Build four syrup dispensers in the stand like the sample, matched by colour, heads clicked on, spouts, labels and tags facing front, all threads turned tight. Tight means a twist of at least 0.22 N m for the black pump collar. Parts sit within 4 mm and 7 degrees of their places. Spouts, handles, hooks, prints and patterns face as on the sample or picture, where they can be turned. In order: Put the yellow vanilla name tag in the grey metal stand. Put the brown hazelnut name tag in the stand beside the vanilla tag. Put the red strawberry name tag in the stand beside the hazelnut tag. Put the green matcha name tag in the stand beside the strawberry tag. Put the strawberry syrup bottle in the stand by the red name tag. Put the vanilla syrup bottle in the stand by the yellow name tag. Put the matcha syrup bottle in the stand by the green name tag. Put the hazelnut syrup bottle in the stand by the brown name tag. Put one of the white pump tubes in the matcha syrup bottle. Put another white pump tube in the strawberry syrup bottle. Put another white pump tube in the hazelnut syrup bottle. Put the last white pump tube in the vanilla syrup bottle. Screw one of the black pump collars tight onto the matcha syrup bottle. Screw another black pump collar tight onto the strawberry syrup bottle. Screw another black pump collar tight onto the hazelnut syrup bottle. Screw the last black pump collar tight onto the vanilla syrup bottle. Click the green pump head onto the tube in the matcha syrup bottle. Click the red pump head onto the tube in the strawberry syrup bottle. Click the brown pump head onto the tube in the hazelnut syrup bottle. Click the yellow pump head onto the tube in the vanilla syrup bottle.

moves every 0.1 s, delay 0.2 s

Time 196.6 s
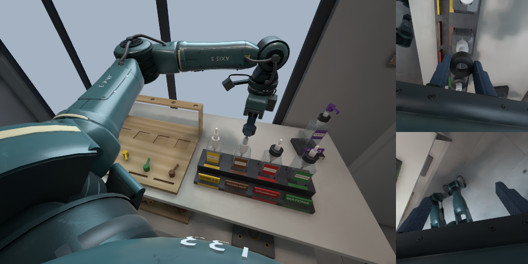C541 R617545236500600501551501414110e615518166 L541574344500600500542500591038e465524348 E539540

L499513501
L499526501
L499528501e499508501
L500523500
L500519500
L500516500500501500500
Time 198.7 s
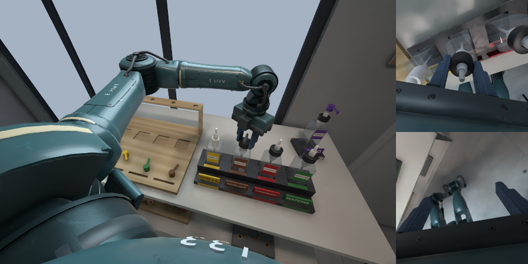C541 R617545236500600501551501414110e616519166 L541589345500600500544500410038e465532349 E539540

L499502501500555500500
L499502501500556501500
L499502501500556501500
L499502501500555500500
L499502501500556500500
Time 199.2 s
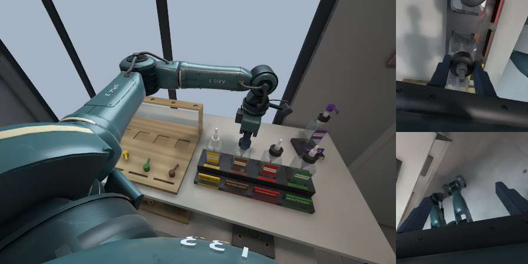C541 R617545236500600501551501414110e615519166 L540589345501600500443500418038e465533349 E539540

L499502501500556500500
L500502501501555501500e500500500
L500502501501556500500
L500502501500556500500
L499502501500556500500
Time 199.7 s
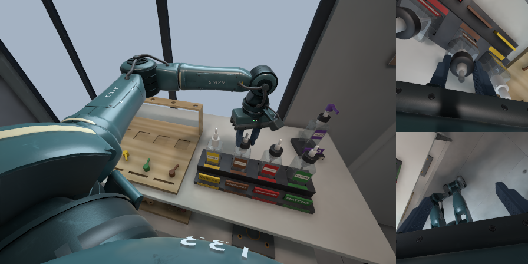C541 R617545236500600501551501414110e616519166 L540589344501600500400501508038e465534349 E539540

L500502501500555500500e499500500
L500502501500552500500
L500501501500548500500
L500501501500536500500
L500501501500524500500
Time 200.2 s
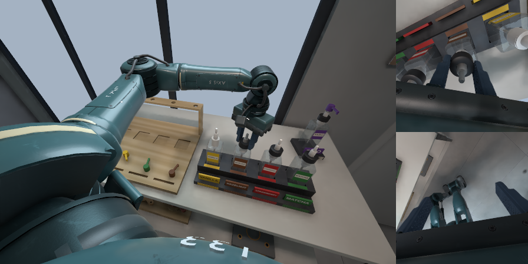C541 R617545236500600501551501414110e616519166 L540589345501600500454501589038e465534349 E539540

L500501501501513500500
hold
hold
L500501501500500500510
hold
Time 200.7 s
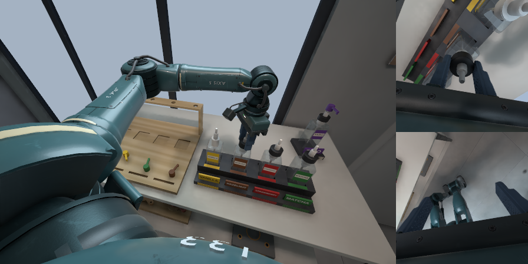C541 R617545236500600501551501414110e616518166 L540589345500600500484500599038e465534349 E539540

hold
hold
L500500500500498500500
L500500500500489500500
L500500500500479500500
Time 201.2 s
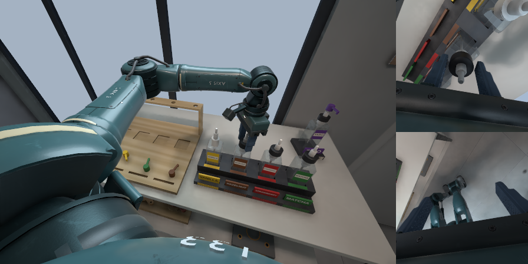C541 R617545236500600501551501414110e615518166 L540590345500600500483500599048e465534349 E539540

L500500500500465500500e499497500
L500500500500453500500
L500499500500447500500
L500500500500444500500
L500500500500443500500
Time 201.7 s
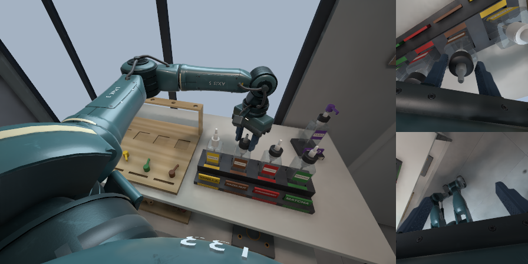C541 R617546236500600501551501414110e616519165 L540590345501600500423501563048e465534349 E539540

L500500500500443500500e499497500
L500500500500443500500
L500500500500442500500
L500500499500443500500
L500500500500443500500
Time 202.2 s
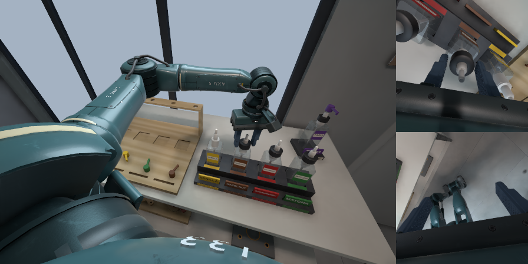C541 R617546236500600501551501414110e616519165 L540590345500600500404500471048e465534349 E539540

L500500500500443500500e500497500
L500500500500443500500
L501500500500442500500
L500500500500442500500
L500500500500443500500e500496499
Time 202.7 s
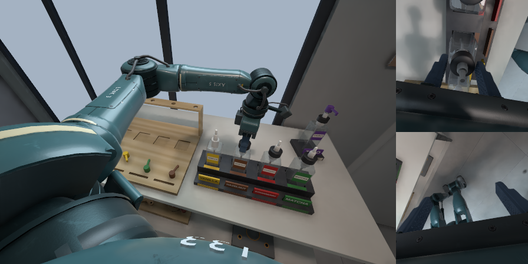C541 R617547236500600501551501414110e616519165 L540591345500600500481500402048e465534349 E539540

L500500500500443500500
L500499500500442500500
L500499500500443500500
L500500500500446500500
L500500500500451500500
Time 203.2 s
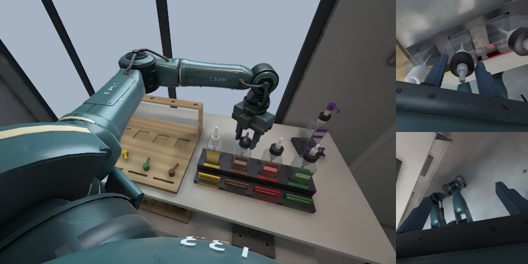C541 R617544236500600501551501414110e615518166 L540588345501600500578499438048e465530349 E539540

L500500500500462500500
L500500500500475500460
L500500500500487500460
L500500500500496500460
L500500500500500500490
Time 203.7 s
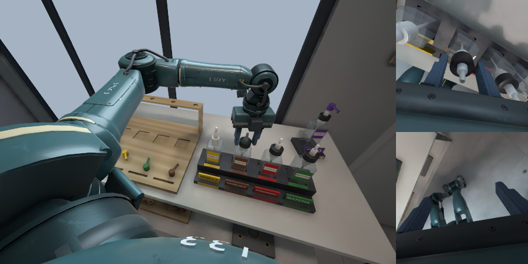C541 R617544236500600501551501414110e616518166 L540588345501600500600499504040e465531349 E539540

L500500500500502500490
L500500500500510500490
L500500500500521500500
L500501500500535500500e501497500
L500501500500547500500
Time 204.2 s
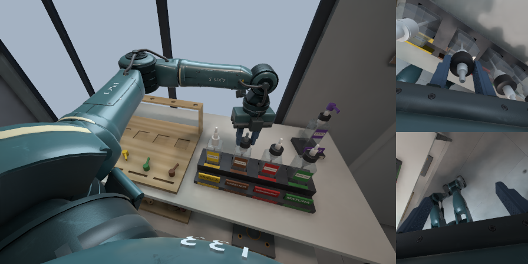C541 R617544236500600501551501414110e615518166 L540588345501600500600499495037e465531349 E539540

L500501500500553500500
L500501500500556500500
L500501500500557500500
L499501500500557500500
L499501500500557500500
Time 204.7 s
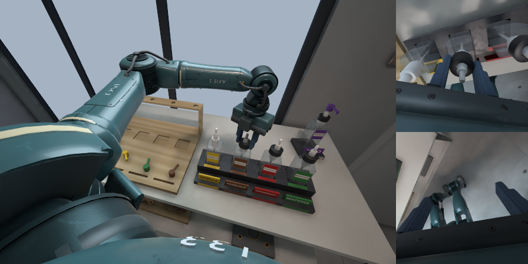C541 R617545236500600501551501414110e615519166 L540589345501600500555499417037e465532349 E539540

L500501500500557500500e500499500
L500501500500557500500
L500501500500557500500
L500501501500557500500
L500501501500557500500
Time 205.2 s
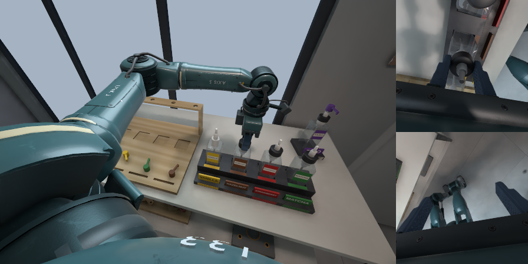C541 R617545236500600501551501414110e615519166 L540590345500600500452500412037e465533349 E539540

L500501501500557500500
L500501500501557500500e499500500
L500501500500557500500
L500501501500557500500
L500501501500557500500
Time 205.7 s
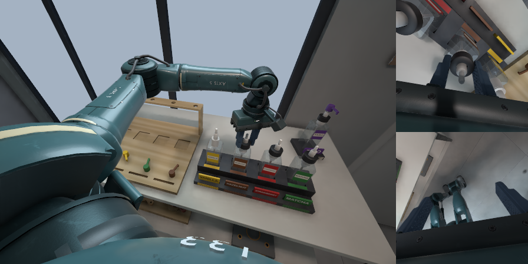C541 R617545236500600501551501414110e616519166 L540590344500600500400500500037e465534349 E539540

L500501501500557500500e499499500
L500501500500554500500
L500501500500549500500
L500501500500538500500
L500501500500525500500
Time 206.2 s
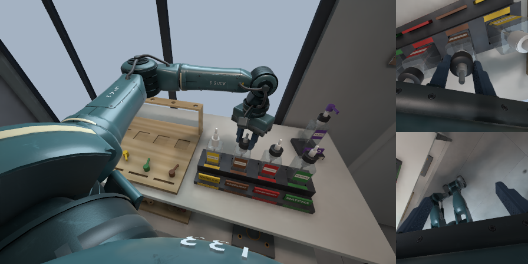C541 R617545236500600501551501414110e616518166 L540590345500600500450500587037e465534349 E539540

L500501500500512500500
L500501500500504500500
hold
hold
L500501501500500500510
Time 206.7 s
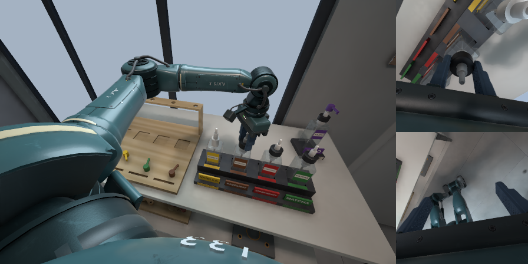C541 R617545236500600501551501414110e616518166 L540590345500600500480500598037e465534349 E539540

hold
hold
hold
L500500499500494500500
L500500500500485500500
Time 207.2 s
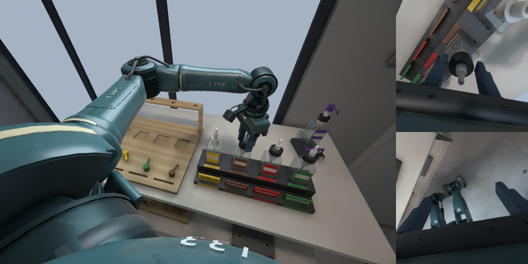C541 R617545236500600501551501414110e616518166 L540590345500600500479500598047e465534349 E539540

L500500500500472500500
L500500500500459500500e499498500
L500500500500450500500
L500499500500445500500
L500500500500443500500
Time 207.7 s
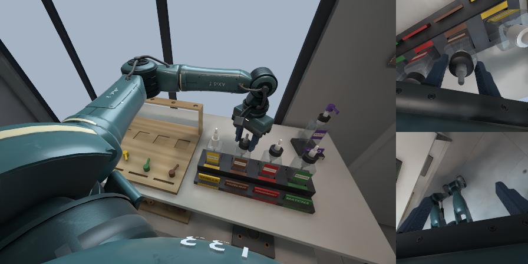C541 R617545236500600501551501414110e616519166 L540590345500600500428500569047e465534349 E539540

L500500500500443500500e499498500
L500500500500443500500
L501500500500443500500
L501500500500444500500
L500500500500443500500e498497500
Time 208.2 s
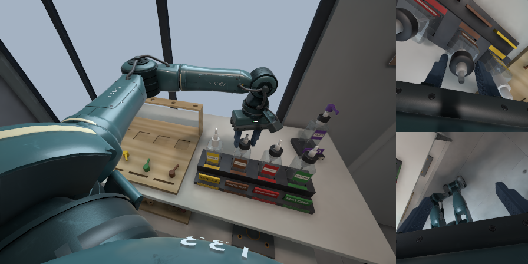C541 R617546236500600501551501414110e615519165 L540590345500600500409500459047e465534349 E539540

L499500499500443500500
L500499500501443500500
L500499500501443500500
L500500500500443500500
L500500500500443500500e498497500
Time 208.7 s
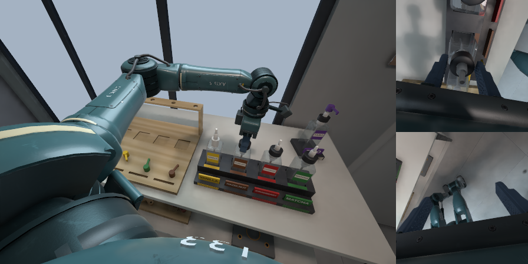C541 R617546236500600501551501414110e615519165 L540590345500600500483500402047e465533349 E539540

L500500500500443500500
L500500500500443500500
L500501500500443500500
L500500500500445500500e499497500
L500500500500448500500
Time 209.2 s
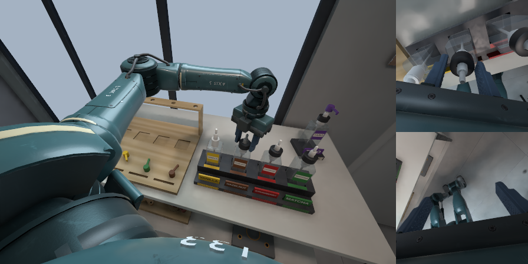C541 R617546236500600501551501414110e615519165 L540591345500600500579499438047e465533349 E539540

L500500500500457500500
L500500500500469500500
L500500500500482500460
L500500500500492500460
L500500500500498500460
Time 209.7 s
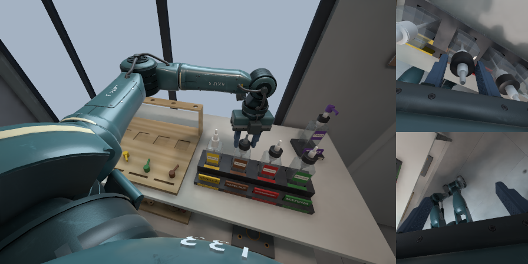C541 R617546236500600501551501414110e616519165 L540591344501600500600499503046e465533349 E539540

L500500500500500500462
hold
hold
L500500500500506500500
L500500500500516500500
L500500500500528500500
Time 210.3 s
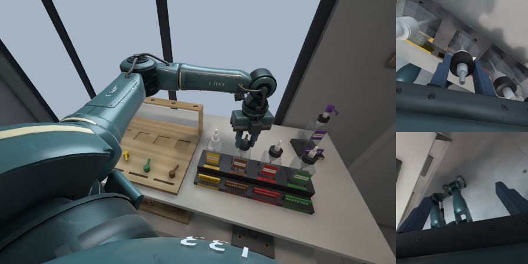C541 R617546236500600501551501414110e615519165 L540591344501600500600499504037e465533349 E539540

L500500500500541500500
L500500500500550500500
L500500500500555500500e500499500
L500500500500556500500
L500500500500556500500
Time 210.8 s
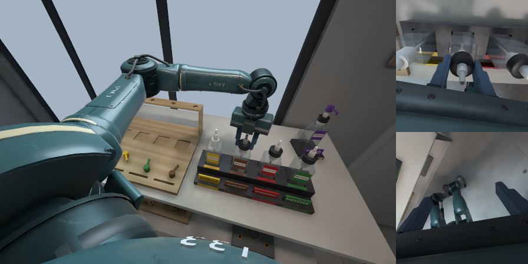C541 R617546236500600501551501414110e615519165 L540591345500600500579499438037e465533349 E539540

L500500500500557500500
L500500500500557500500
L500500500500557500500
L500500500500557500500
L500500500500557500500e500498499
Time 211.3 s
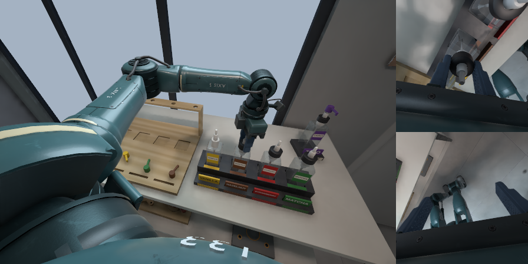C541 R617547236500600501551501414110e615519165 L540592345500600500473500404037e465535349 E539540

L500500500500557500500
L500500500500557500500
L500500501500557500500
L500501500500557500500
L500501500500557500500e501498500
